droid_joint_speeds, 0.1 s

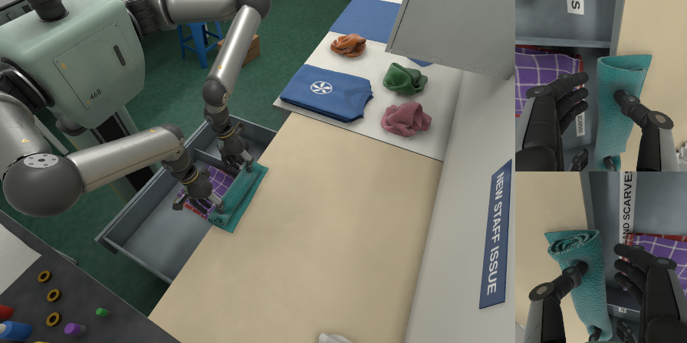R joints 98 19 -121 118 -62 -24 6, 465 -69 806, 31 3 -95, -95 1 -31, 35, tips 0 -27 145, 23 26 147, 0 26 147, -23 25 146. L joints 99 27 -122 122 -60 -26 1, 463 114 805, 30 -2 -95, 95 0 30, 35, tips 0 27 144, 23 -26 147, 0 -26 147, -23 -26 147. Torso joints 695. Base. Camera 833 -357 1592, -32 49 -81, 87 49 -4

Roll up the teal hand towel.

[-0.09, -0.16, -0.11, 0.14, -0.11, -0.58, 0.41, 0.71, 0.000, 0.000, 0.000, 0.000, 0.012, 0.001, 0.000, 0.000, 0.000, 0.000, 0.000, 0.000, -0.08, -0.16, -0.11, 0.12, -0.10, -0.58, 0.28, 0.70, 0.000, 0.000, 0.000, 0.000, 0.000, 0.000, 0.000, 0.000, 0.000, 0.000, 0.000, 0.000, 0.000, 0.000, 0.000, 0.00]
